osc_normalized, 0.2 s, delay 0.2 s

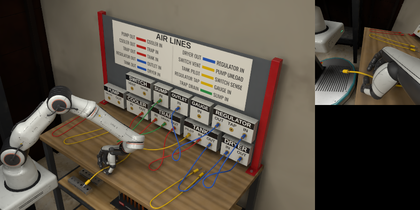R 384 -223 -2, -40 12 -91, 29 96 0, 8, tips 25 46 154, 25 88 156, 9 61 105, -14 57 94, -30 55 84. Base. Camera -499 -1284 1251, 67 53 -53, 62 -78 0

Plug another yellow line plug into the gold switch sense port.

[0.000, 0.000, 0.000, 0.000, 0.000, 0.000, 0.99, 0.000, 0.019, 0.000, 0.000, -0.019, 0.000, 0.000, 0.000, 0.000, 0.000, 0.000, 0.000, 0.000, 0.000, 0.000, 0.000, 0.000, 0.000]
